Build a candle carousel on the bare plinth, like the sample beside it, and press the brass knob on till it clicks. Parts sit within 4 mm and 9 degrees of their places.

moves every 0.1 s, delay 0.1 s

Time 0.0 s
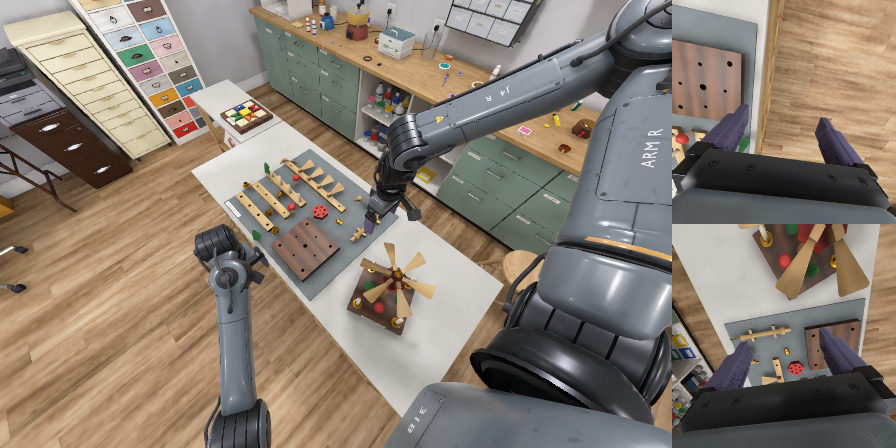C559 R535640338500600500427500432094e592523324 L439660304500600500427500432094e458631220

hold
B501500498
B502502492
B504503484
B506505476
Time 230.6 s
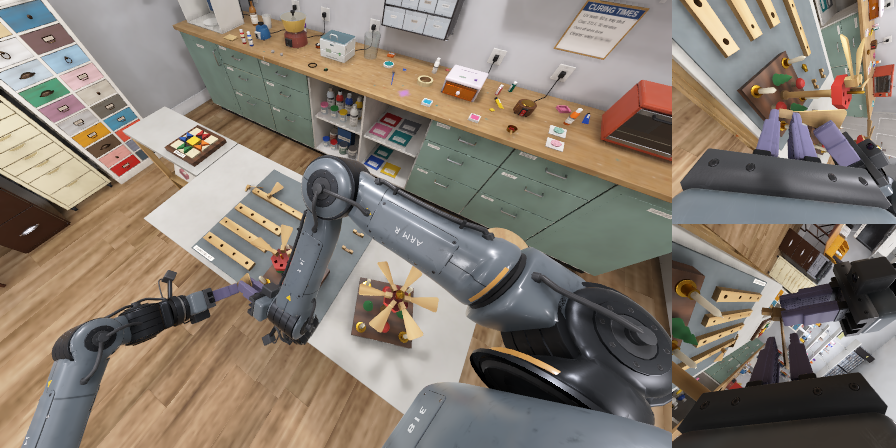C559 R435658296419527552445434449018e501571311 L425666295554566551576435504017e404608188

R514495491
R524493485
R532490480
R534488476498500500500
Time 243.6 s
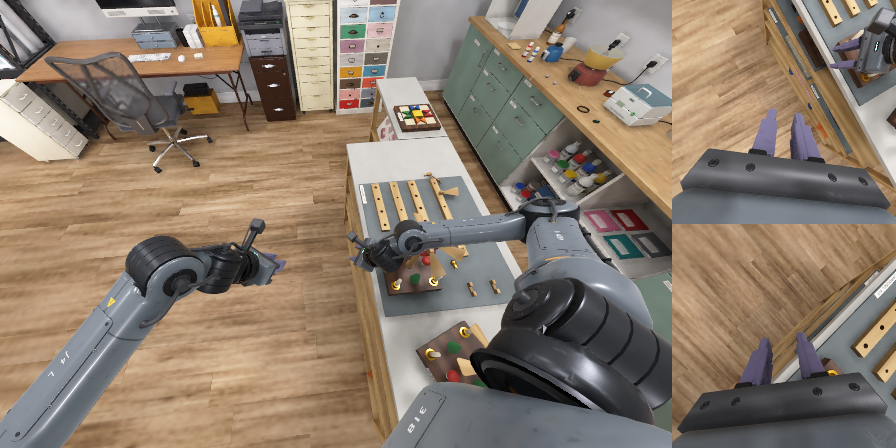C559 R520687330471587540548477585035e616604312 L462642305525588540584501445023e407586215

R516482514496512503500
R514463512499510503500
R513452512502508503500
R518450514502507502500
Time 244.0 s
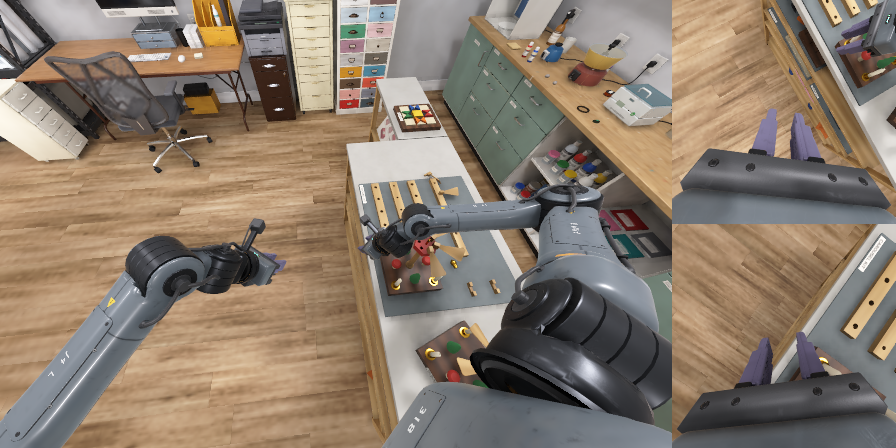C559 R527683336474589538562485577035e619594314 L462642305525588540584501445023e407586215

R523453517502508502500
R528458520502508503500
R532462523502507503500
R536466526503507503500
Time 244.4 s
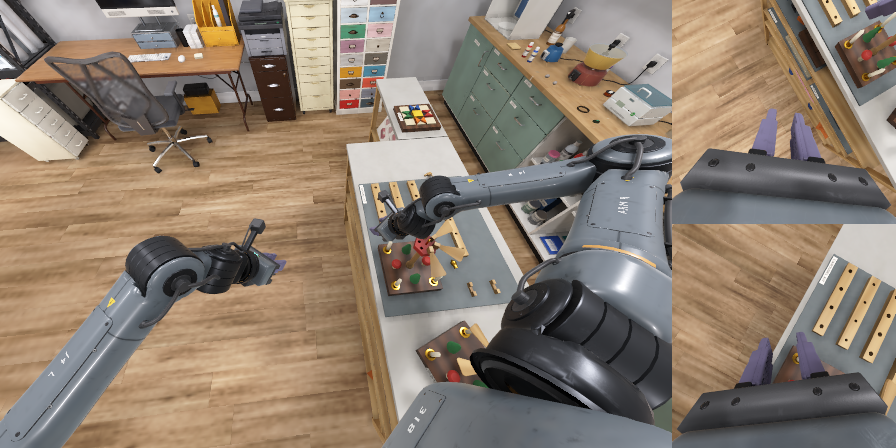C559 R535662343476586544572486568035e622564317 L462642305525588540584501445023e407586215

R538471528503508503500
R541476529502508503500
R542480531502507503500
R544485532503507503500
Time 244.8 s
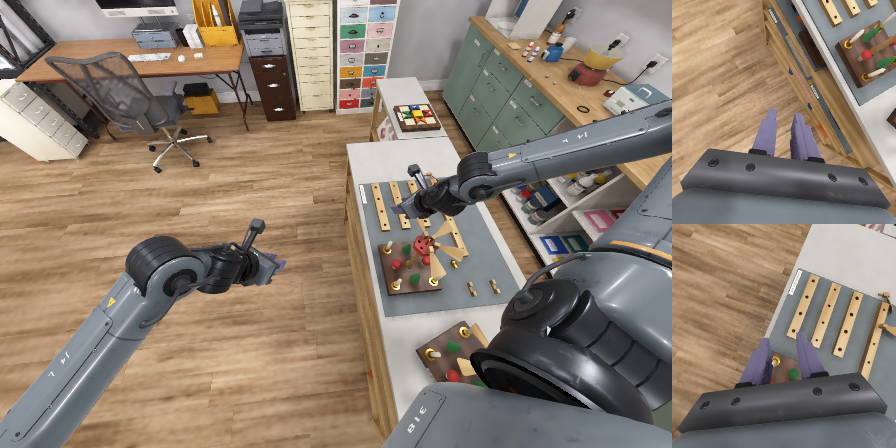C559 R554647356477583550581487558035e621533307 L462642305525588540584500445023e407586215

R545490531503507503500
R546495531502507503500
R545499532502507502500
R545503533503507502500
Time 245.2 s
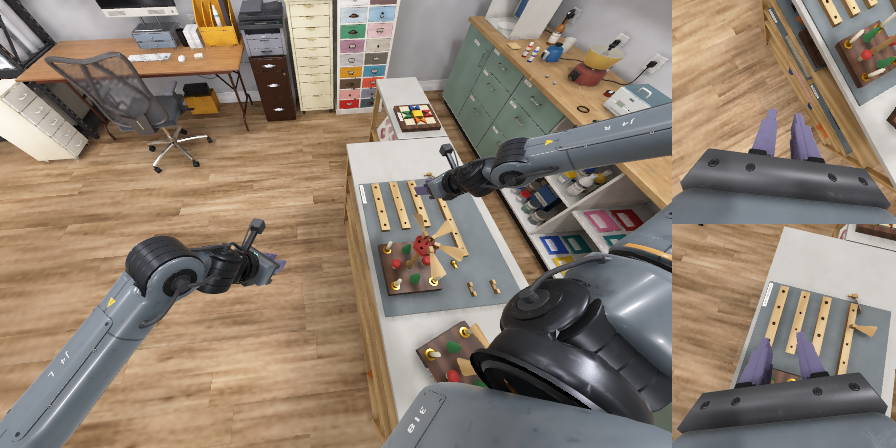C559 R574642370479580556587489548035e623526300 L462642305525588540584500445023e407586215

R545506532503508503500
R545511531503508503500
R543516530503508503500
R541521529503508503500e501522515
